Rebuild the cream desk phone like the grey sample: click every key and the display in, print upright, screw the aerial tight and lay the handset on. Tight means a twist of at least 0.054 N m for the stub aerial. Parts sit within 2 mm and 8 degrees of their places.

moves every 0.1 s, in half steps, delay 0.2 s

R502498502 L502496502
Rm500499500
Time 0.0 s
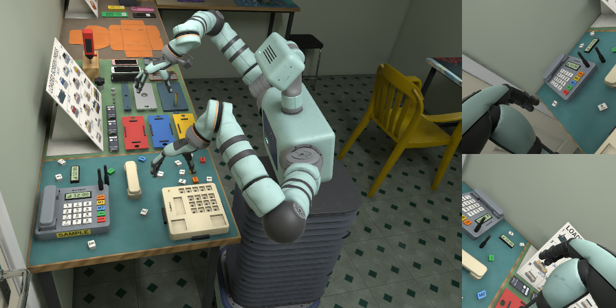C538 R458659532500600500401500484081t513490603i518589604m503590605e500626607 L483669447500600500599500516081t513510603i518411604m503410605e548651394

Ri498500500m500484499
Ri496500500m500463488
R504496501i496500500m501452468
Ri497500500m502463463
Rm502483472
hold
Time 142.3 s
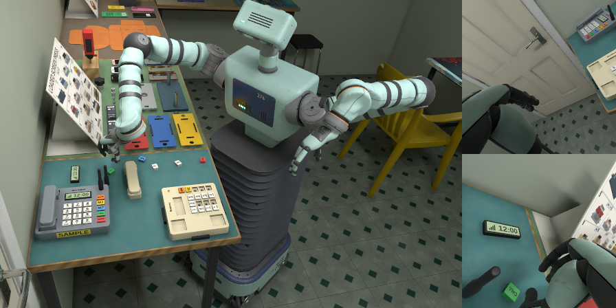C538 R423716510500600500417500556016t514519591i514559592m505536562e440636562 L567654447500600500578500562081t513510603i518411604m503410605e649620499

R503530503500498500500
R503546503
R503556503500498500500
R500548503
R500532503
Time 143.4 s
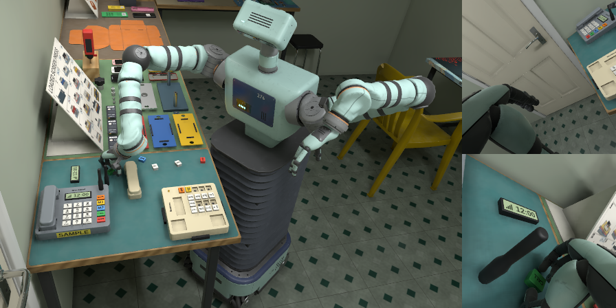C538 R423731510500600500416500555016t514519591i514559592m505536562e439646559 L567654447500600500578500562081t513510603i518411604m503410605e649620499

Ri500495500
Rt500502500i500495500
Ri500495500
Ri500499500
Rt500501499i500497498m500500499
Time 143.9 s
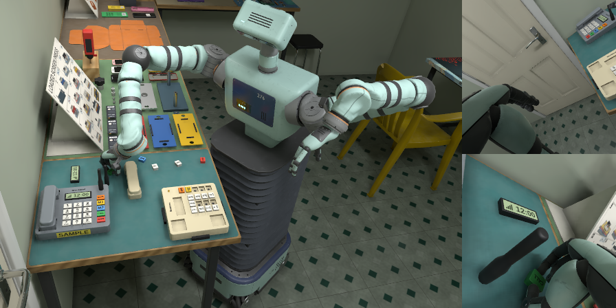C538 R423731510500600500416500555008t514524591i515553592m505536562e439645559 L567654447500600500578500562081t513510603i518411604m503410605e649620499

Rt501506497i502493496m500500498
Rt501509496i502490495m500500497
Ri502492496m500500497
Rt501510496i501490495m500500497
Rm500500497
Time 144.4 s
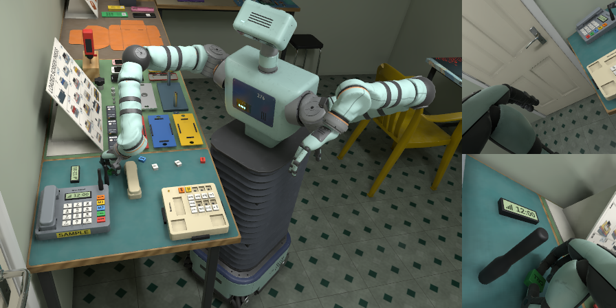C538 R423731510500600500416500555006t514525590i515551591m505536560e439645559 L567654447500600500578500562081t513510603i518411604m503410605e649620499

hold
Rm500500497
R501494502
R501476502500504500500
R507456502499512498500m500501498
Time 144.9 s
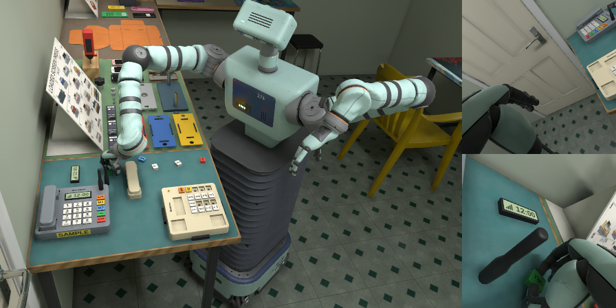C538 R423731510500600500416500555006t515525590i515551592m505536555e439645559 L567654447500600500578500562081t513510603i518411604m503410605e649620499

R524440498497528500500
R545432492496544501500
R562440488494554502500
R573458485494558502500
R576472485496560501500
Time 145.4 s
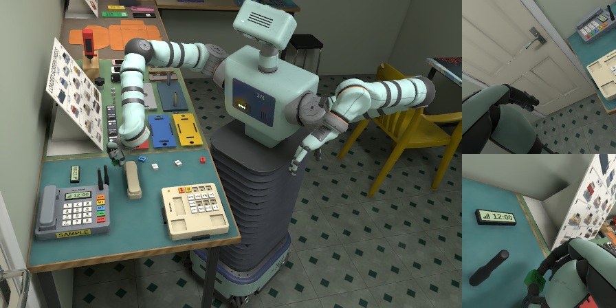C538 R432716508498600496438502578006t515525590i515551592m505537554e443638556 L567654447500600500578500562081t513510603i518411604m503410605e649620499

R574480486496560501500
R573488485494558502500
R571492486495558504500
R570494487495560504500
R570496487495560504500
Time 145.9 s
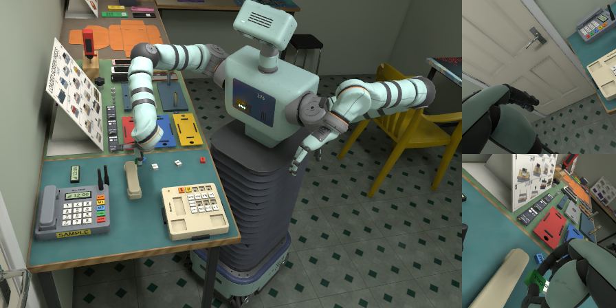C538 R451712504493600493483505598006t515525590i515551592m505537554e448639550 L567654447500600500578500562081t513510603i518411604m503410605e649620499

R570496487497558503500e505538483
R570498487498560504500
R568500486497560505500
R570500485497560505500
R574498484499560506500
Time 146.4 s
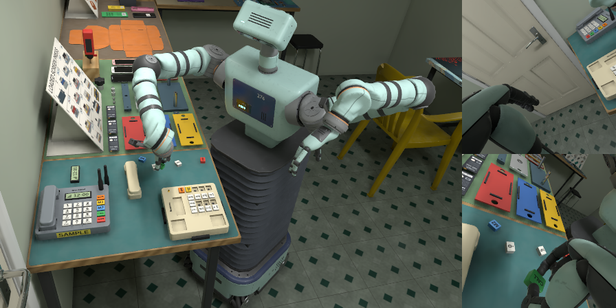C538 R470711499485599497538509592007t515525590i515551592m505537554e450647545 L567654447500600500578500562081t513510603i518411604m503410605e649620499

R577500484501560504500
R580504484501560504500
R581508483501558504500
R576520482501552504500
R566530486500546503500
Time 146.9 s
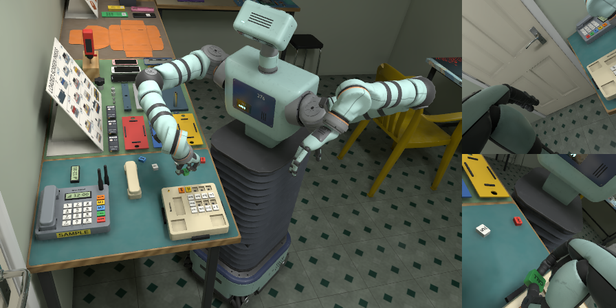C538 R493712494479597509584513553006t515525590i515551592m505537554e454659541 L567654447500600500578500562081t513510603i518411604m503410605e649620499

R542532492500532500500
R519530498500518500500
R507520502
R503508503
R500502503499502498500
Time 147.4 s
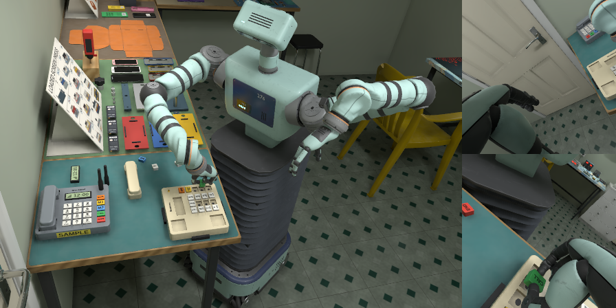C538 R502720491480597515594515530006t515525590i515551591m505537554e456668539 L567654447500600500578500562081t513510603i518411604m503410605e649620499

hold
hold
hold
R500502503
R500508503
R500508503
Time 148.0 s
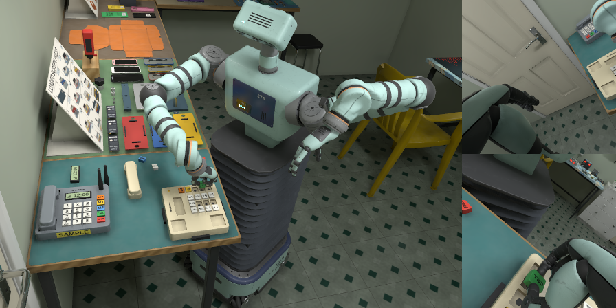C538 R503721491481597515595514529006t515525590i515551592m505537554e456669539 L567654447500600500578500562081t513510603i518411604m503410605e649620499

R501506502
R504504499
R507500499497500500500
R504500502489502493500
R499500506483502485500
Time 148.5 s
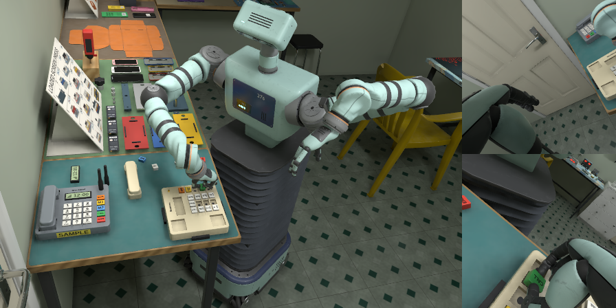C538 R503723491481597515595514529007t515525590i515551592m505537554e457670539 L567654447500600500578500562081t513510603i518411604m503410605e649620499

R498500507481500482500
R497500505482500484500
R498500504488500489500
hold
hold
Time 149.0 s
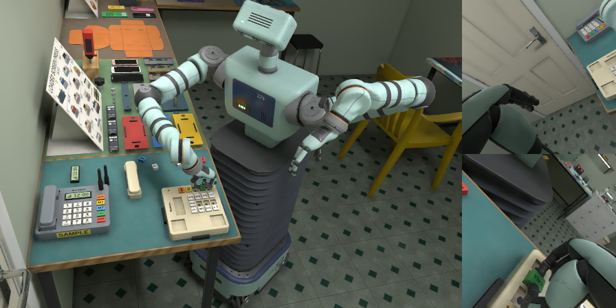C538 R503724491494600499596506527007t515525591i515551592m505537554e450676546 L567654447500600500578500562081t513510603i518411604m503410605e649620499

hold
R500496503t500508497i501492497m500501499
Rt500503499i500497499m500500499
Rt500499500i500501500m500499500
Rt500498500m500499501
Rt500497500i500502499
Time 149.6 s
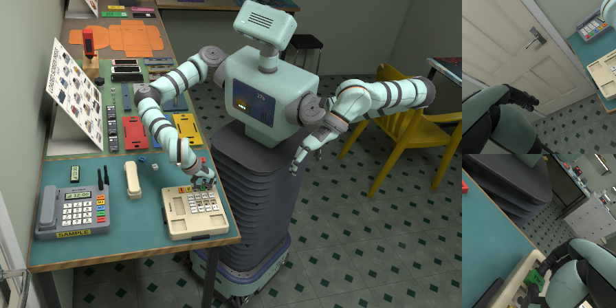C538 R503724491494600499596506527007t515525591i515551592m505538553e450676546 L567654447500600500578500562081t513510603i518411604m503410605e649620499

Rt500497500i500502499
Rt500497500i500503500
Rt500499500i500504500m500500502
R500496503t500501500m500500505
R500488503500500497500m500499506
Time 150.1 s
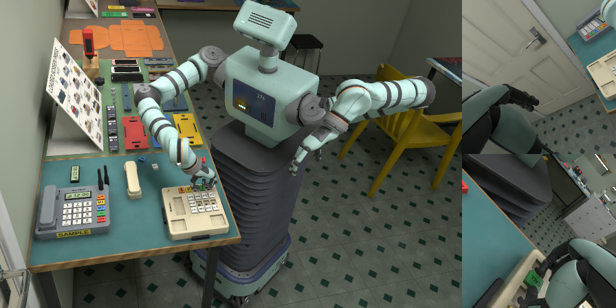C538 R503724491494600499596506527012t515521591i515554591m505537554e450676546 L567654447500600500578500562081t513510603i518411604m503410605e649620499

R500482503499500493500t500503500i500497500m500500507
R498484504501500492500t500505500i500495500
R497490503502500493500t500505500
R497494503i501495500
Ri501495500
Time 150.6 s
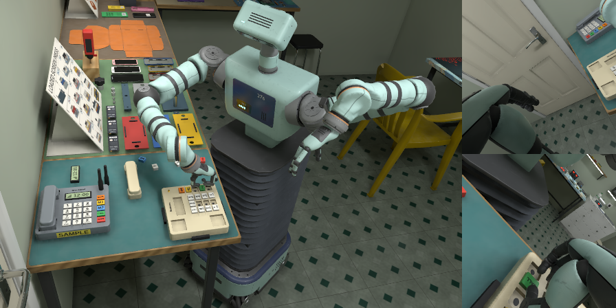C538 R503722491499600500596501527008t515524591i515553592m505536562e449676547 L567654447500600500578500562081t513510603i518411604m503410605e649620499

R500500503t500502500
R500504503t500502500i500498500
R500508503t500502500
R500512503t500499500i500499500
R500514503t500502498i500497498m500500499
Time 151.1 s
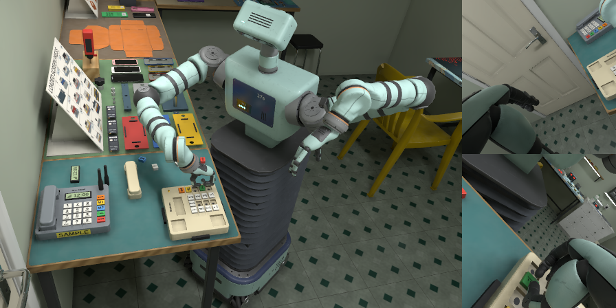C538 R503722491500600500596500527002t515528591i516548592m505537563e449677547 L567654447500600500578500562081t513510603i518411604m503410605e649620499

R500516503t500506497i501494497m500500497
R500514503t501509496i502491496
Ri501493497m500500497
Ri500495499m500500497
Rt501503500i499498500
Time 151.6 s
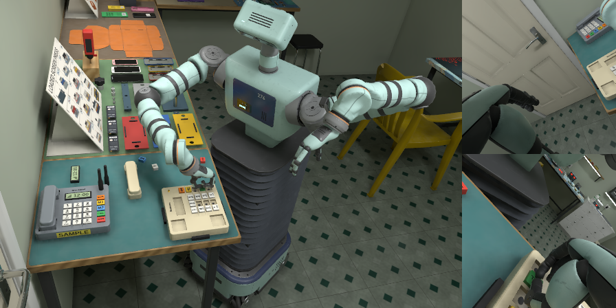C538 R503724491500600500596500527000t515533587i518543588m505537560e450678547 L568654447500600500578500562081t513510603i518411604m503410605e649620499

R498504501t501503500i500498501m500500498
R498490501t500499501i499503502m500499500e501504502
R495474507498498501500t499492503i498510503m500499503
R485456530500490500500t499487503i497516502m500500505
R468450556500482500500t499487504i498514502
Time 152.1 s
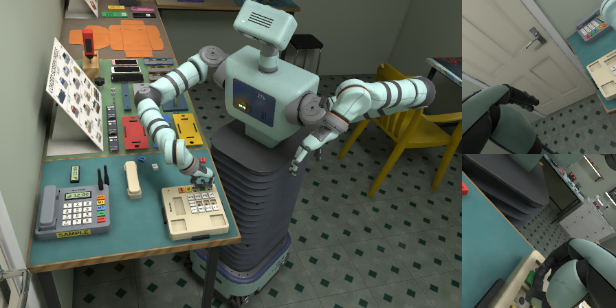C538 R503724491500600500596500527000t515533588i516543589m505537557e450678547 L567654447500600500578500562081t513510603i518411604m503410605e649620498

R453466579500474500500t500492502m500500502
R446484592500470500500t500496500m500500501
R443496595502468499500t500499499
R443502592503470500500
R450504581503474500500
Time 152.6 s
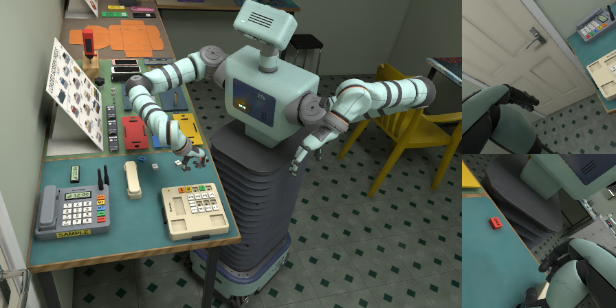C538 R493715507500600499590501544015t514520592i514559592m505536562e439672558 L567654447500600500578500562081t513510603i518411604m503410605e649620499

R459504570503480500500
R470502552503486500500
R481500536503492500500
R489498519
hold
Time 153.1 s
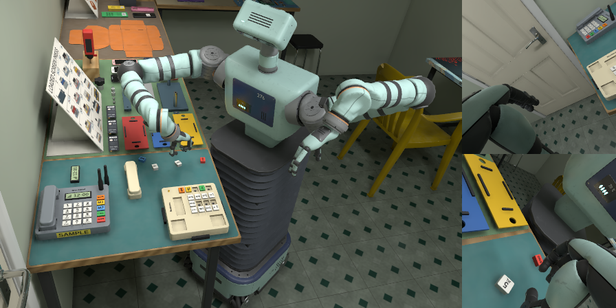C538 R481717528500600499578501563016t514520591i514560592m505536562e430667575 L567654447500600500578500562081t513510603i518411604m503410605e649620499

hold
hold
R501514502
R501532502
R498548501
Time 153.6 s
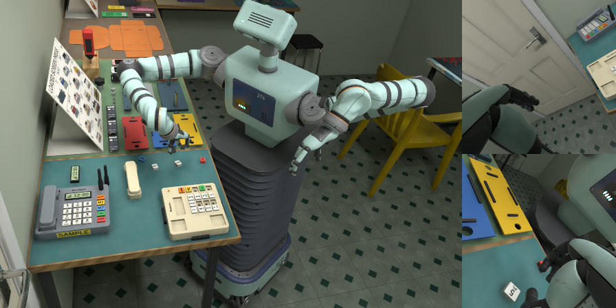C538 R480717529500600500577500563016t514520591i514560592m505536562e430667575 L567654447500600500578500562081t513510603i518411604m503410605e649620499

R498556501
R501546502
R501532502
R501514504
R500502503
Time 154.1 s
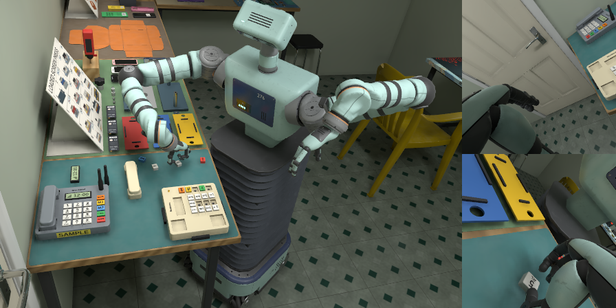C538 R480729528500600501577500563016t514520591i514560592m505536562e431673574 L567654447500600500578500562081t513510603i518411604m503410605e649620499

hold
Rt500503500i500497500
Rt501505500i501495500
hold
Ri501495500
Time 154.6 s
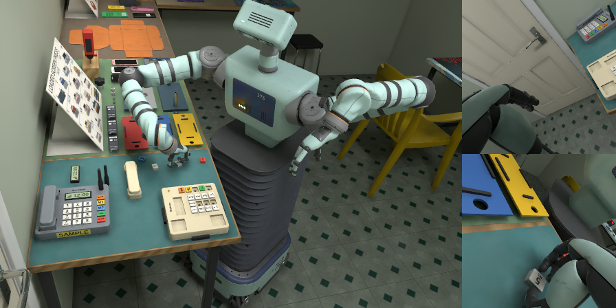C538 R480732528500600500577500563014t514521591i514558592m505536562e431674574 L567654447500600500578500562081t513510603i518411604m503410605e649620499

Ri500495500
Rt500501500i500495500
Rt500498499i500499499
Rt500502498i501497498m500500499
Rt500507496i501494496m500500497
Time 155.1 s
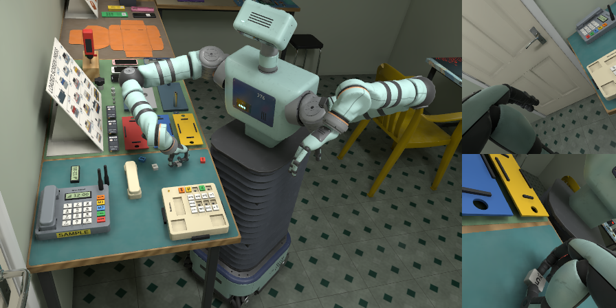C538 R480732528500600500577500563008t515524591i515552592m505536562e431674574 L567654447500600500578500562081t513510603i518411604m503410605e649620499

Rt501509496i502492496
Rm500500497
Rt501509497i502490496m500500497
hold
Rm500500497
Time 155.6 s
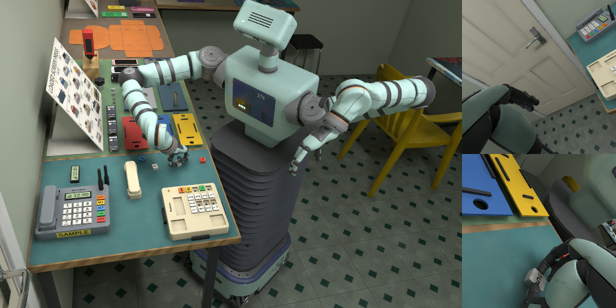C538 R480732528500600500577500563006t515525590i516552591m506536559e431674574 L567654447500600500578500562081t513510603i518411604m503410605e649620499

Rt501509496
R501494502
R501476502m500500498
R503454497498502501500
R512432477501508504500
R521418452503516507500m500501499
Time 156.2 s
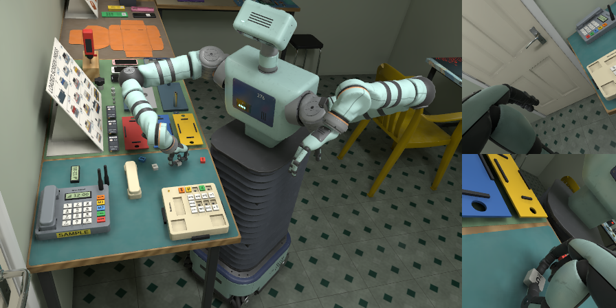C538 R480728528499600500578500563006t515525590i516551592m506536555e431672574 L567654447500600500578500562081t513510603i518411604m503410605e649620499

R532432422503520510500
R544456398503522513500
R548474387506526513500
R549488386506526513500
R549498386504526515500
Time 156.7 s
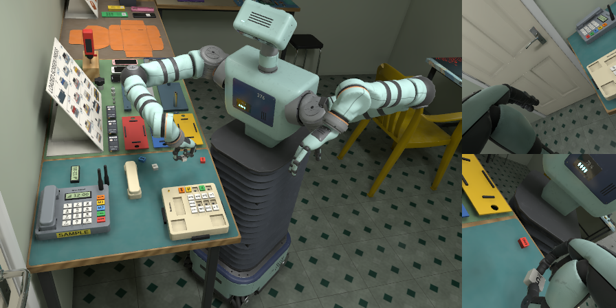C538 R486713511492600504586505551007t515525590i516551592m506537553e438665559 L567654447500600500578500562081t513510603i518411604m503410605e649620499

R547506387503524513500
R542520402503520510500
R534532421502516509500
R519536454498510507500
R506532485
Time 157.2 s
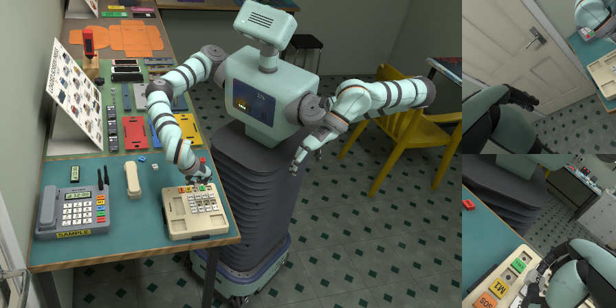C538 R500715478482597515595513530007t515525590i516551592m506537553e471663530 L567654447500600500578500562081t513510603i518411604m503410605e649620499

R499520498
R498508501498500501500
hold
hold
hold
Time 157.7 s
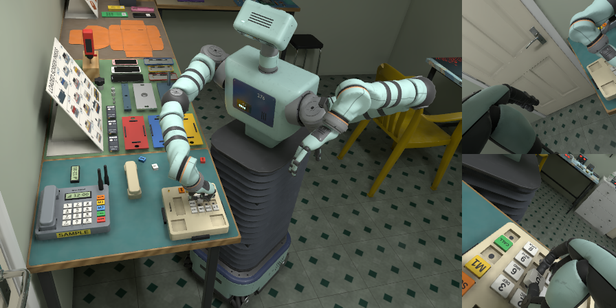C538 R502721474480597515595515527007t515525590i516551592m506537553e476666528 L567654447500600500578500562081t513510603i518411604m503410605e649620499

hold
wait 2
R499498506
hold
R499496506
hold
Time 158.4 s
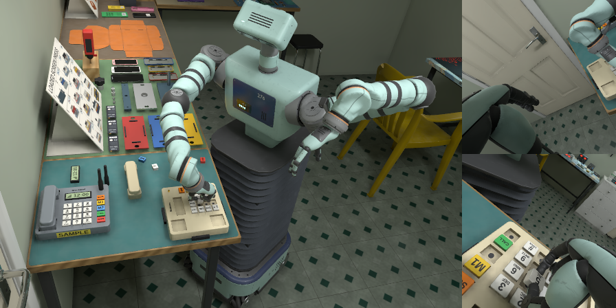C538 R502721474480597515595516527007t515525590i516551592m506537553e475666529 L567654447500600500578500562081t513510603i518411604m503410605e649620499

hold
R498502504500502500500
R500508503
R500508503499502498500
R501506504
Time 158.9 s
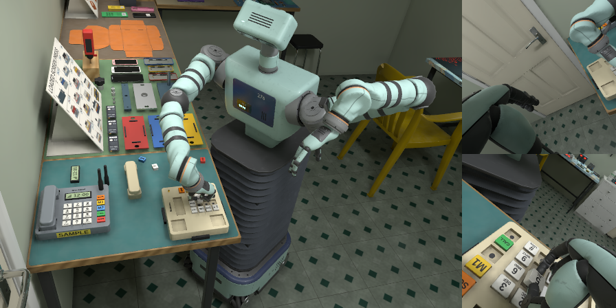C538 R501721474480597515595516526007t515525590i516551592m506537553e475666529 L567654447500600500578500562081t513510603i518411604m503410605e649620499

R504502502500500500500
R506500501
R505500503489500499500
R502500506479500496500
R499498508476500496500
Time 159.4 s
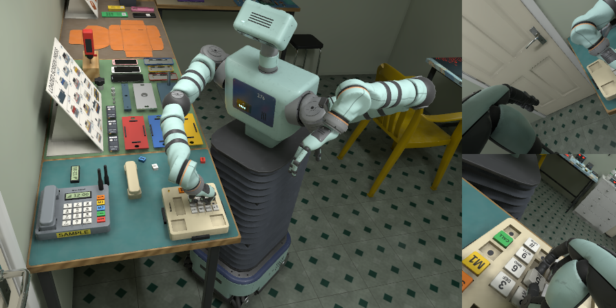C538 R502724473480597514595516526007t515525590i516551592m506537553e474668529 L567654447500600500578500562081t513510603i518411604m503410605e649620499

R499496508479500496500
R499496506487500497500
hold
Rt502509496i501490494m500501499
hold
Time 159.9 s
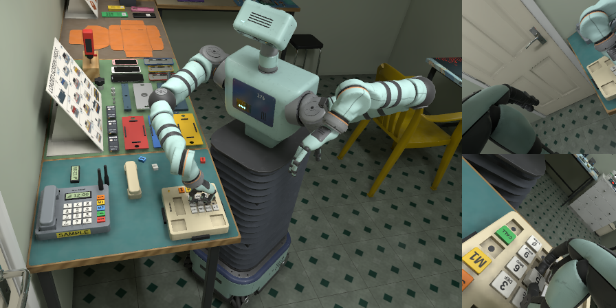C538 R502724474483598498596517523006t515525590i516551592m506537553e464670534 L567654447500600500578500562081t513510603i518411604m503410605e649620499

Rt501507498i500493496
Rt500503499i501497499m500499500
Rt499500500i501501500m500499501
Rt499499499i501502500
Rt499498500i500502500
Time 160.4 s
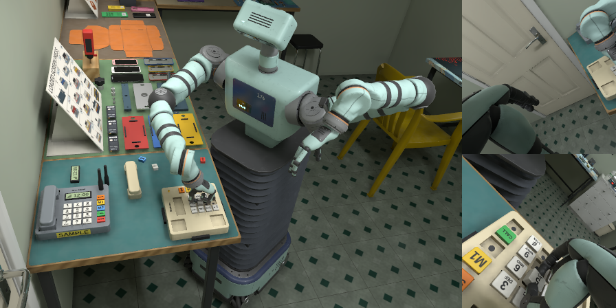C538 R502724474483599498596517523007t516525591i515551592m506538553e464670534 L567654447500600500578500562081t513510603i518411604m503410605e649620499

Rt499497500i500502500
Rt500497500i500502500
hold
R500496503499500498500t499500500i499503500m500500503
R500488503501498489500t500501500m500500505
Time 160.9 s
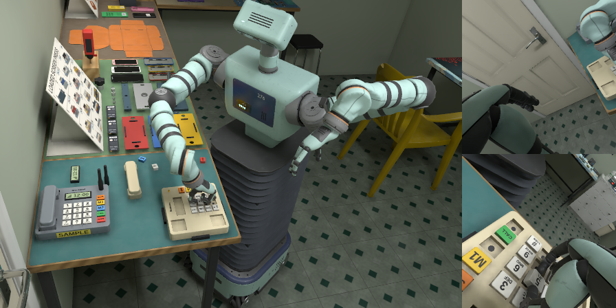C538 R502724474483599498596517523011t515522590i516554592m506537553e464670534 L567654447500600500578500562081t513510603i518411604m503410605e649620499

R497482503504496479500t500503500i499497500m500499508
R495486504502496477500t500505500i500495500
R494490505501496482500t500505500i500495500
R495494504501498489500i500495500
hold
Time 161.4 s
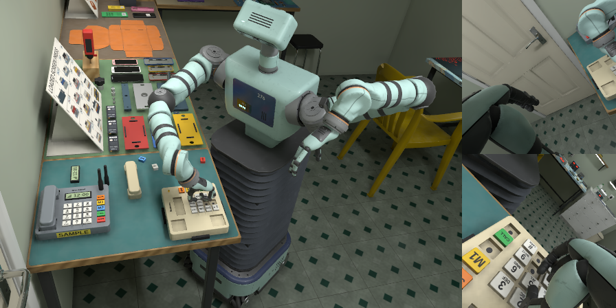C538 R502722474496600499597504525009t515523590i515553592m506536561e463671535 L567654447500600500578500562081t513510603i518411604m503410605e649620499

R501498504t500502500
R501502504t500502500
R500508503t500502500
R500512503t500501500
R501514504t500501499i501497499
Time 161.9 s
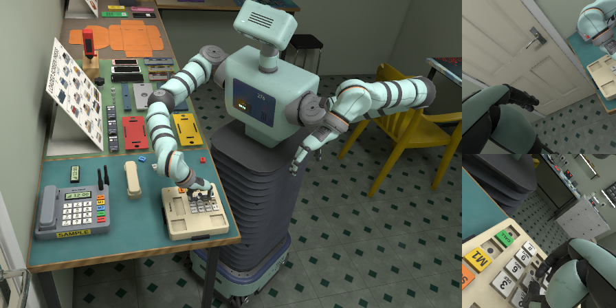C538 R502722474501600500597499526002t515528590i515549592m506536562e463672535 L567654447500600500578500562081t513510603i518411604m503410605e649620499

R501514504t500505497i501494497m500500498
R500512503t501508496i502491496m500500497
Rt501508497
Rm500500497
Rt501503500i500497500m500500497
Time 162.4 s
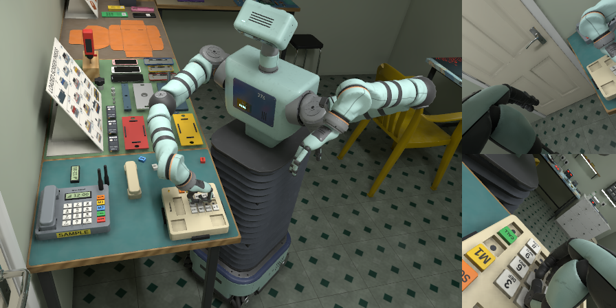C538 R502724474501600500597499526000t515532588i516544588m506536560e464673535 L568654448500600500578500562081t513510603i518411604m503410605e649620499

R495502504t500502500i499498500
R495486504498498501500t500498501i499502501m500500501
R492466509t499491503i498510503m500500504e490490503
R475450530500496500500t499488503i498516503m500500502
R453446556500494500500t499487503i498514502m500500502
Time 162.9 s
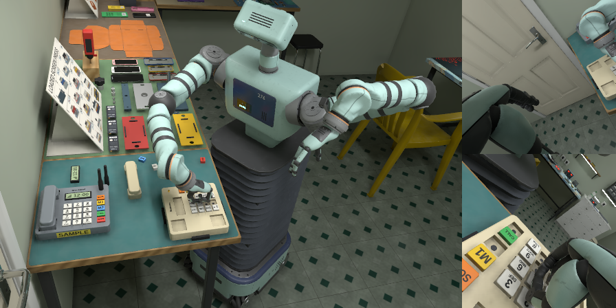C538 R502724474500600500596500527000t515533588i516543589m506536557e464673535 L567654447500600500578500562081t513510603i518411604m503410605e649620498

R436460577500492500500m500501503
R425482589502490499500t500496500
R421498593502490499500
R421506593503490500500
R421508593503490500500
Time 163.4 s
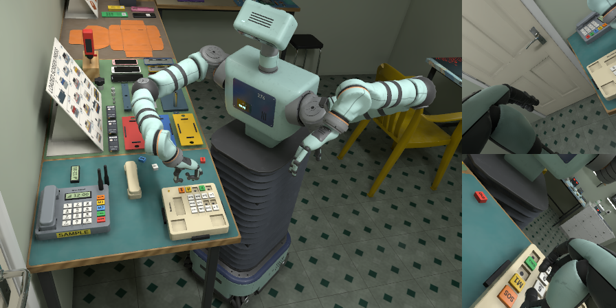C538 R488713489500600499595500532016t514519591i514559591m506537562e446669549 L567654448500600500578500562081t513510603i518411604m503410605e649620499

R423506593503490500500
R431506584503490500500
R441506571502492499500
R456504551
R471502534503498500500
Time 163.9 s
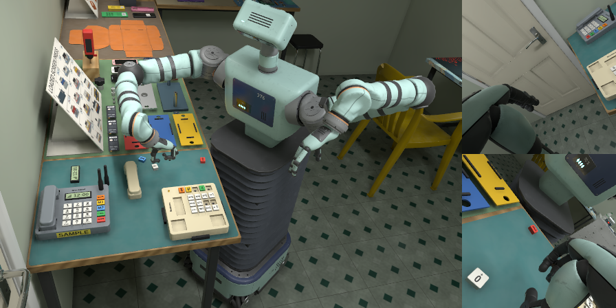C538 R466716515500600499591501541016t514519591i514559591m506537562e430666575 L567654447500600500578500562081t513510603i518411604m503410605e649620499

R485500520
hold
hold
hold
hold
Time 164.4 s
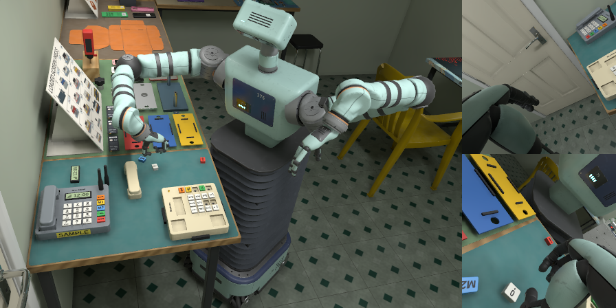C538 R460717521500600500591500542016t514519591i514559591m506537562e428665580 L567654447500600500578500562081t513510603i518411604m503410605e649620499

hold
R500498500
hold
R501498502
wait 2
R501514502
R500532500500498500500
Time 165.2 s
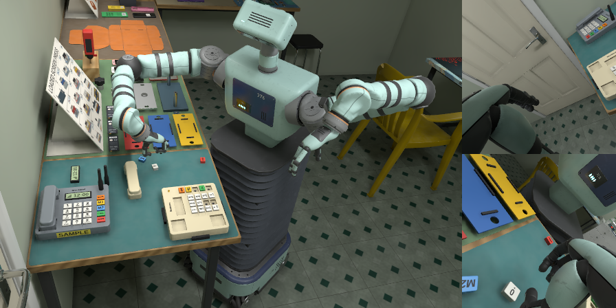C538 R460717521500600500591500542016t514519591i514559591m506537562e428665579 L567654447500600500578500562081t513510603i518411604m503410605e649620499

R498546501
R500554503
R501546502
R501530502
R501514504
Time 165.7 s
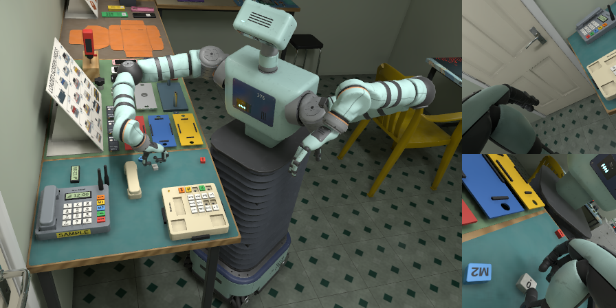C538 R460728521500600500590499543016t514519591i514559591m506537562e429670578 L567654447500600500578500562081t513510603i518411604m503410605e649620499

hold
hold
Rt500503500i500497500
Rt500505500i500495500
hold
Ri501495500
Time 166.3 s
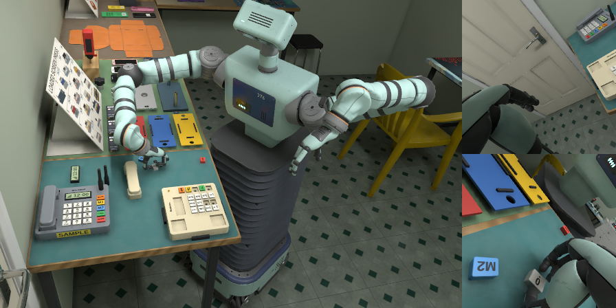C538 R460732521500600500590500543015t514520591i514558591m506537562e430672578 L567654447500600500578500562081t513510603i518411604m503410605e649620499

R501498502i501495500
Rt501502499i501495500
Rt500499500i500499500
Rt500502498i500497498m500500499
Rt501506497i501494496m500500497
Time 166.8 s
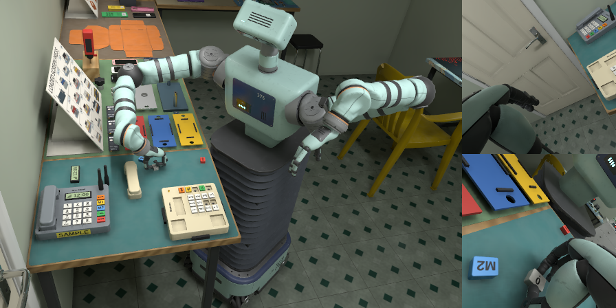C538 R460732521500600500590500543008t514524591i515552592m506537562e430673578 L567654447500600500578500562081t513510603i518411604m503410605e649620499

Rt501509496i502492496
Rm500500497
Rt501510497i502490496m500500497
hold
Rt501510496m500500497
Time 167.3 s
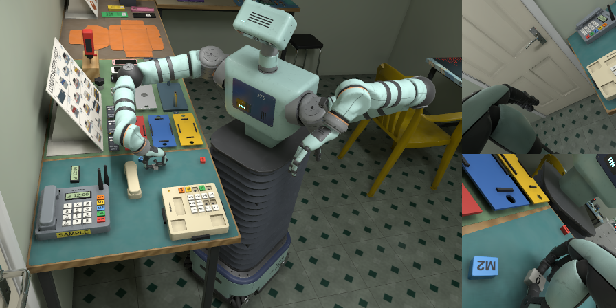C538 R460732521500600500590500543007t515525590i516551591m506537559e430673578 L567654447500600500578500562081t513510603i518411604m503410605e649620499

Ri500490495
R500494503
R500478503m500500498
R503456497500504503500
R515432480502512506500
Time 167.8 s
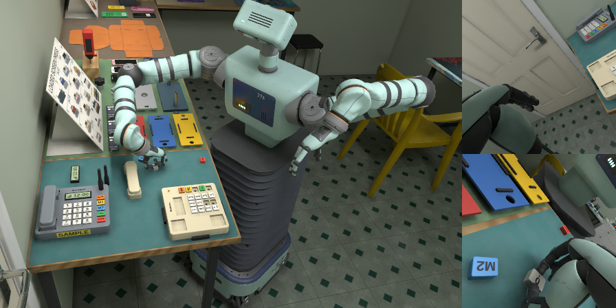C538 R460731521500600500590500543007t515525591i515551592m506537556e430672578 L567654447500600500578500562081t513510603i518411604m503410605e649620499

R530416458506522508500m500501498
R546424432509530511500e522482436
R558442412510534515500
R564462402511536514500
R565474399510536512500
